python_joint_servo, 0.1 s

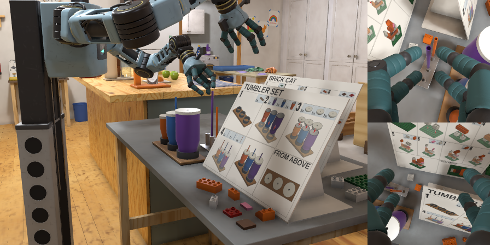R joints 84 51 -61 99 -98 78 -79, 584 -172 377, 49 35 -80, 58 -82 0, 84, tips 19 -50 131, 19 51 131, -19 50 131, -19 -50 131. L joints 46 37 -53 119 -127 68 -78, 486 5 225, 41 -56 -72, -81 -59 0, 17, tips 19 17 130, 19 -16 130, -19 -17 130, -19 16 130. Torso joints 730. Base. Camera 323 -1316 386, 6 98 -21, 100 -6 -1
right.servo_j([1.465, 0.882, -1.073, 1.723, -1.703, 1.359, -1.376])
right.gripper.move(0.084)
right.move_thumb(0.019, -0.050, 0.131)
right.move_index(0.019, 0.051, 0.131)
right.move_middle(-0.019, 0.050, 0.131)
right.move_ring(-0.019, -0.050, 0.131)
left.servo_j([0.805, 0.638, -0.926, 2.075, -2.213, 1.188, -1.360])
left.gripper.move(0.017)
left.move_thumb(0.019, 0.017, 0.130)
left.move_index(0.019, -0.016, 0.130)
left.move_middle(-0.019, -0.017, 0.130)
left.move_ring(-0.019, 0.016, 0.130)
torso.move(0.730)
base.move(0.000, 0.000, 0.000)

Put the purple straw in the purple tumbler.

right.servo_j([1.466, 0.882, -1.072, 1.722, -1.702, 1.361, -1.376])
right.gripper.move(0.085)
right.move_middle(-0.019, 0.051, 0.131)
right.move_ring(-0.019, -0.051, 0.131)
left.servo_j([0.766, 0.607, -0.943, 2.029, -2.265, 1.151, -1.383])
left.gripper.move(0.016)
left.move_thumb(0.019, 0.017, 0.131)
left.move_index(0.019, -0.017, 0.131)
left.move_middle(-0.019, -0.017, 0.131)
left.move_ring(-0.019, 0.017, 0.130)
torso.move(0.729)
